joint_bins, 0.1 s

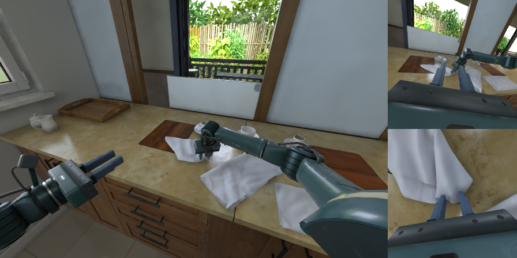R joints 59 44 -63 77 -126 74 44, 601 -324 32, 34 -8 -94, -24 -97 0, 30. L joints 57 54 -71 120 7 -2 -117, 477 30 257, 49 -87 1, -87 -49 1, 30. Torso joints 480. Head -25 31. Camera 111 -38 531, 78 -36 -52, -42 -91 0

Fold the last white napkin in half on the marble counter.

128 127 128 126 128 127 128 70 128 128 128 128 128 128 128 70 128 128 128
